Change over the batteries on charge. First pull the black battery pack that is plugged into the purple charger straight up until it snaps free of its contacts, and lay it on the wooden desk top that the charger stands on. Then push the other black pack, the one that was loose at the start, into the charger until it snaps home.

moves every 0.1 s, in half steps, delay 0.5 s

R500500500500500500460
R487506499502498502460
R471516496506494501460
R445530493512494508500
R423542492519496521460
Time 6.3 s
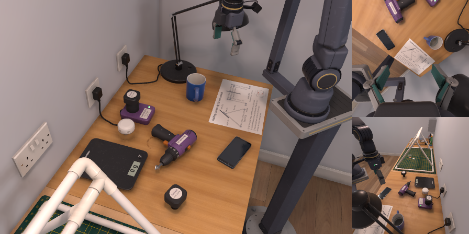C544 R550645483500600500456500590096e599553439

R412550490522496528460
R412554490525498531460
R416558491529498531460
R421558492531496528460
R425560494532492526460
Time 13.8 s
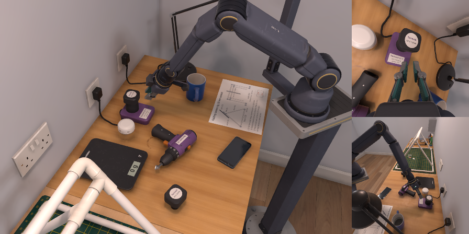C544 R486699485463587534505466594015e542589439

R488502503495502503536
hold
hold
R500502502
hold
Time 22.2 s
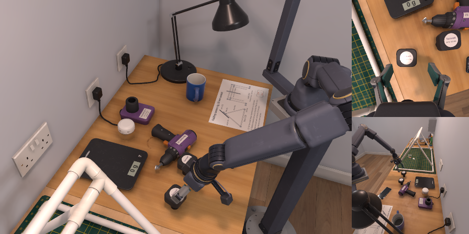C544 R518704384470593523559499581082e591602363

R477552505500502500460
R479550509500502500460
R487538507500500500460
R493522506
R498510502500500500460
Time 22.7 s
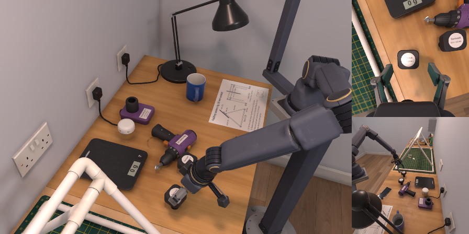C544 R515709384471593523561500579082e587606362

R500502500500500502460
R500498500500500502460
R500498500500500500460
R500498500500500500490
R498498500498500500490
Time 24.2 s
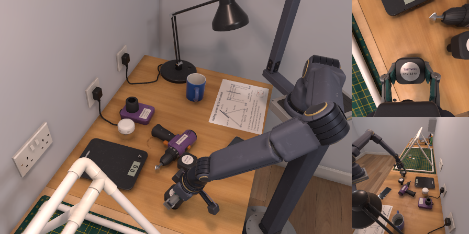C544 R512718385470593523561500579059e581612362

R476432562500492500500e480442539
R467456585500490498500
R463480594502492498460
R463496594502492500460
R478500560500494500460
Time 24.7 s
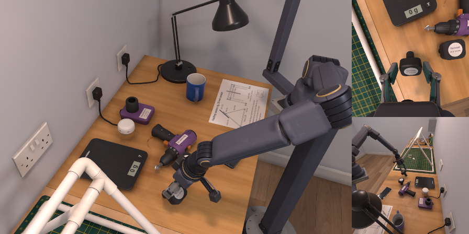C544 R510700389470593522559500580060e584599366

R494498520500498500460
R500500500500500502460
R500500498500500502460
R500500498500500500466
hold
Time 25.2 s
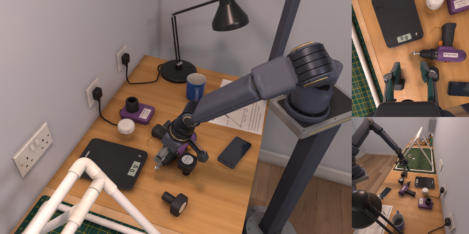C544 R502695411469593519553500585048e568588381

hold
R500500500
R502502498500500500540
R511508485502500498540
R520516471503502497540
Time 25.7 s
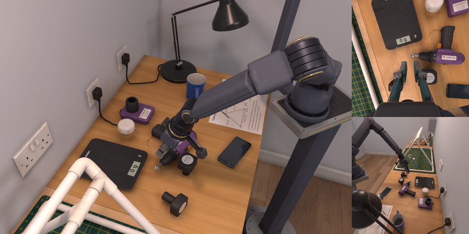C544 R501694411469593519553500585007e568588381

R527520462506506501540
R529522455511508502540
R531524454513508503540
R531524454512506508540
R529524455511504512540
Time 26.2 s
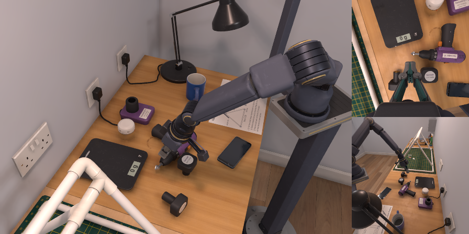C544 R504696408470593521553498585000e571591378

R529524455511504512540
R531524453509502514540e570552465
R531522453508500517533e566542476
R531524454506500517500e556530484
R528522457503500516500e534506495
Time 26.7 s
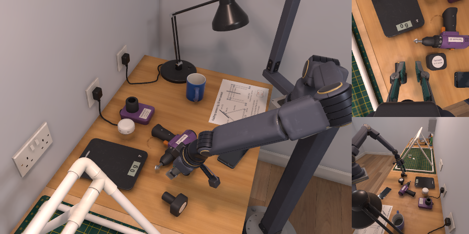C544 R512703395466588532559493581034e588605362

R524520460499498513500e513488501
R521516465497496507500e505484503
R512510479498496502500e500490502
hold
hold
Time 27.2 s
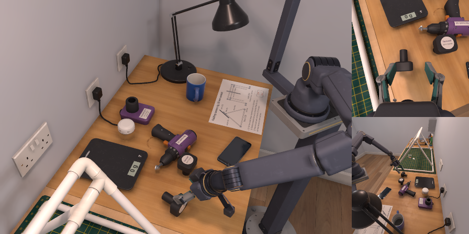C544 R521710382452579538560498580075e603615356

hold
hold
R487512505500502500500
R473528508500504500500e461520500
R465544516
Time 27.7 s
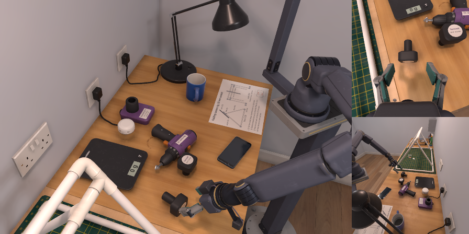C544 R524711378450579536558500581075e604613356

R462554522500502500460
R468548521498500500460
R481532514498500500460
R491514508
R497504503
R500500500500500500460
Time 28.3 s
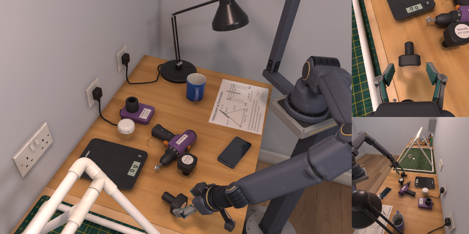C544 R517719381451579537560499580075e594620356

R500500500500500500460
R500500500500500500460
R500500500500500500490
R500500500500500500490
R500500500500500500490
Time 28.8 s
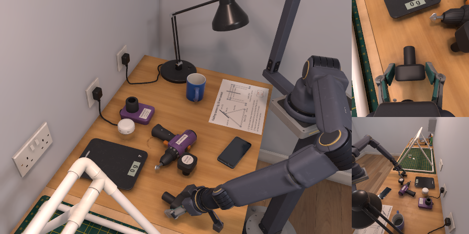C544 R513725383451579537560500580064e591624356

hold
hold
R500478500
R500460500500502498500
R502462500495508487500
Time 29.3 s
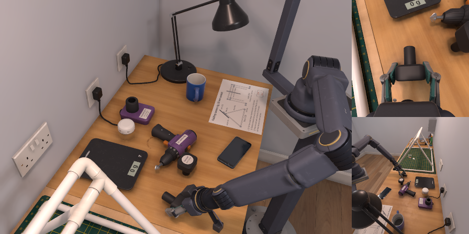C544 R513725383451579537560500580059e591624356

R502476500491516475500
R502484500485520468500
R502490500483520467500
R502492500482516465500
R504492499480514465500
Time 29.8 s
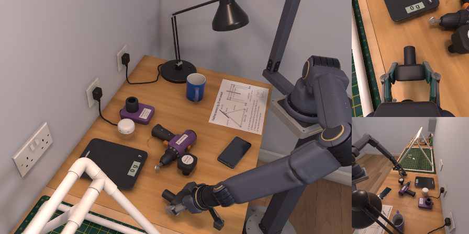C544 R514719383453580537561500579059e588616358

R503492497478512466500
R503492497477510468500
R502490498475508469500
R502492500473508469500
R502492500471506469500
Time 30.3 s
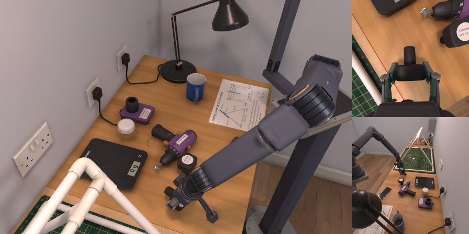C544 R515716383486594530572489569059e567603373

R503490497469506472500
R502490498468504474500
R502492500468504474500
R502494502466504477500
R504496501464504477500
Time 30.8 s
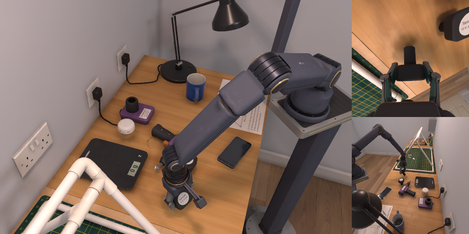C544 R515714383517598508573482566059e550600391

R503498503463504479500
R503500503463506481500
R502502502462506484500
R502506500462506486500
R500514500469506488500
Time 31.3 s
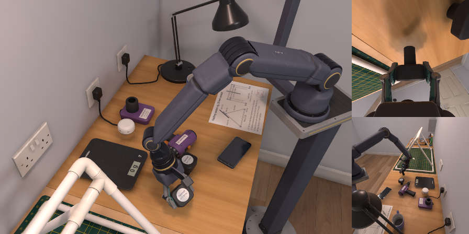C544 R516712383541589478571485568059e539605409

R500524500478504492500
R500528500487502497500
R502526500496500499523
R502516500
hold
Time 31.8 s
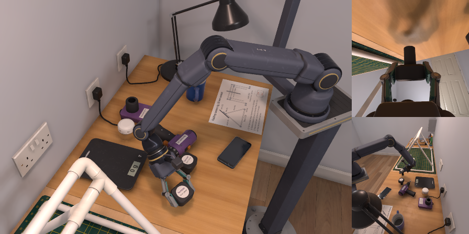C544 R517713383553565446573497568059e531617425

hold
R500500502
hold
hold
hold
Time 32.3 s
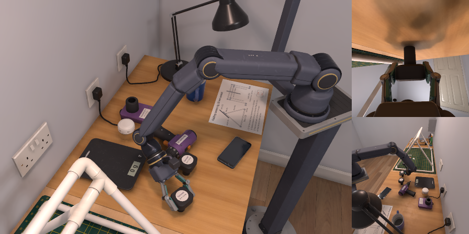C544 R517718383553561442574500568063e530624427

hold
hold
R500500500508500507500
R500500500515500513500
R500500498520500518500
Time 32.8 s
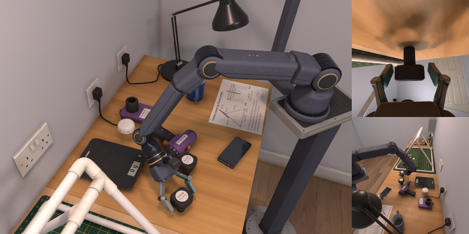C544 R517718383553561442574500568082e530623427

R500502500525500521500
R498502500525498523500
R498500500525498523500
R500500500525500523500
R500500500525500523500
R500500500527498523500
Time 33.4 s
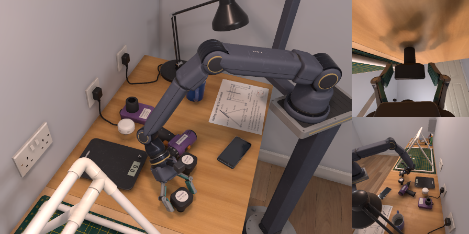C544 R517719383544576452574500567082e532614421

R498498500528498525500
R498498500526500525500
R500500500525500523500
R500500502525498521500
R500498500525498523500
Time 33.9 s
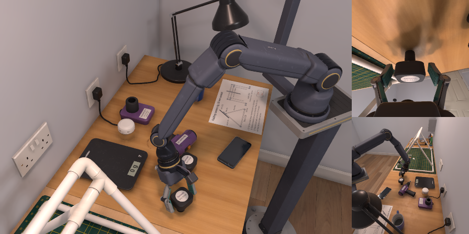C544 R517719383525593473573500568082e540602409

R500498500525500523500
R500500500525500521500
R500500500525500521500
R500500500523500520500
R498498500523498520500
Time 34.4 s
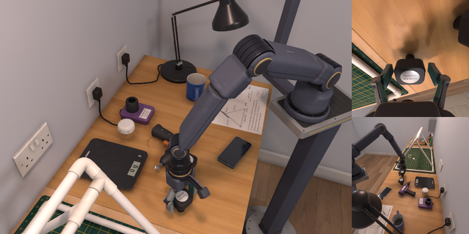C544 R517718383503600496572501569082e551597393

R500498502523498520460
R500498500518500517460
R500498500513500512460
hold
R500500500502500502500
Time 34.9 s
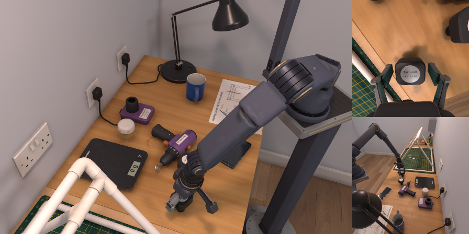C544 R516718383483597518572500569082e567601374

R500502500500500500460
R500502500500500500460
R500500500500500500460
R500500500500500500490
R500500500500500500490
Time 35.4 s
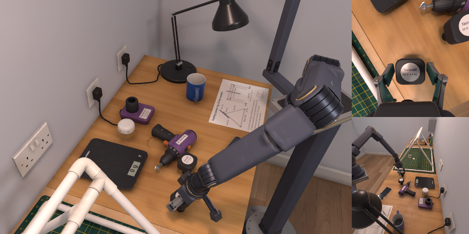C544 R516718383474593527572500569069e576606366

R500500500500500500490
hold
hold
hold
hold
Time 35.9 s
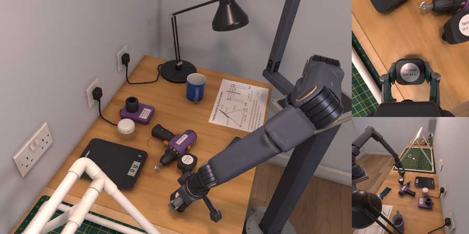C544 R516718383474593527572500569059e576606366

R500478500
R500452502
R496424509500498500500
R489408523500494500500
R480420549500492498500
R469442574500490498500
R460468590500488500500
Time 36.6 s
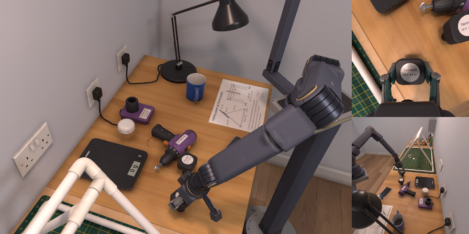C544 R516714384474593527572500570059e578602367

R457488597502486500500
R458498601502486500500
R458498599500486500500
R458498599500486500500
R458498599500486500500
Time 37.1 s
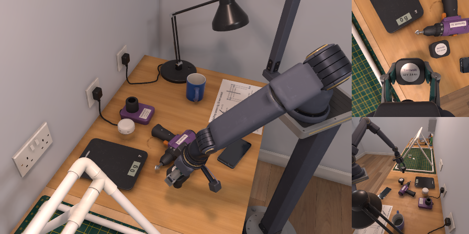C544 R511695396473593524566500575059e573585381

R458498599498486500500
R456498599498486502500
R458498599500488502500
R458498601500488500500
R458498601500486500500
